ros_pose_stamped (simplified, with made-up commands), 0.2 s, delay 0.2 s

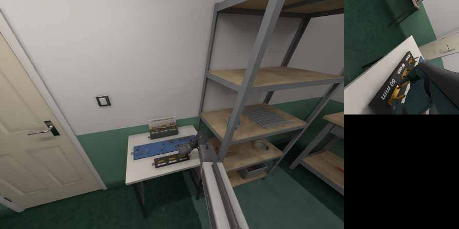R 630 147 45, 34 9 -94, -38 92 -5, 18, tips 15 23 121, 15 78 123, 7 34 79, -8 30 71, -17 31 63. Base. Camera 43 179 783, 84 8 -53, 9 -100 0
pose: {position: {x: 0.6299, y: 0.1471, z: 0.0453}, orientation: {x: -0.198, y: 0.964, z: 0.009, w: 0.177}}
gripper: {position: 0.0182}
thumb: {thumb_x: 0.0148, thumb_y: 0.0227, thumb_z: 0.1212}
index: {index_x: 0.0153, index_y: 0.0777, index_z: 0.1232}
middle: {middle_x: 0.0067, middle_y: 0.0341, middle_z: 0.0788}
ring: {ring_x: -0.0084, ring_y: 0.0298, ring_z: 0.0711}
little: {little_x: -0.0174, little_y: 0.0310, little_z: 0.0635}
base: {forward: 0.0000, left: 0.0000, turn_left: 0.000}

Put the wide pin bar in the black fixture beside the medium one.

pose: {position: {x: 0.6374, y: 0.1499, z: 0.0443}, orientation: {x: -0.203, y: 0.977, z: -0.010, w: 0.056}}
gripper: {position: 0.0155}
thumb: {thumb_x: 0.0158, thumb_y: 0.0247, thumb_z: 0.1212}
index: {index_x: 0.0153, index_y: 0.0759, index_z: 0.1232}
middle: {middle_x: 0.0066, middle_y: 0.0340, middle_z: 0.0787}
ring: {ring_x: -0.0086, ring_y: 0.0299, ring_z: 0.0697}
little: {little_x: -0.0167, little_y: 0.0311, little_z: 0.0643}
